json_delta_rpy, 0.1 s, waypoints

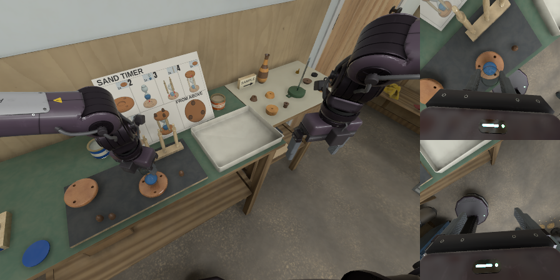R 398 -322 234, 0 0 -100, 0 -100 0, 110. L 488 135 118, 16 -8 -98, -41 -91 0, 42. Base. Camera 132 -12 635, 65 -10 -75, -15 -99 0

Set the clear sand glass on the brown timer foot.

{"right": {"position": {"x": 0.6, "y": -0.6, "z": 0.4}, "rotation": {"roll": -0.1, "pitch": -0.1, "yaw": 0.0}}, "left": {"position": {"x": 0.4, "y": -0.4, "z": 0.3}, "rotation": {"roll": 0.2, "pitch": -0.2, "yaw": 0.0}, "grip": 0.35}, "base": {"forward": -0.4, "left": 0.4, "turn_left": 0.0}}
